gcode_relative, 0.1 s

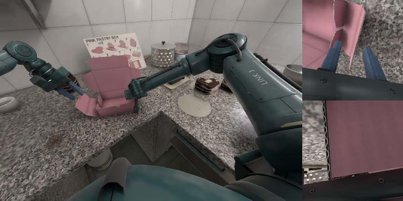R 586 -53 27, 70 0 -71, -1 100 0, 6. L 559 222 113, 0 -39 -92, 0 92 -39, 40. Base. Head -15 42. Camera 109 -22 411, 72 -19 -67, -26 -97 0

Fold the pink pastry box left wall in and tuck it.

T1 G91 G1 X0.0 Y0.0 Z0.0 A0.0 B0.0 C0.0 S7.1
T2 G91 G1 X0.1 Y15.8 Z-8.5 A-3.8 B0.2 C0.0 S40.3
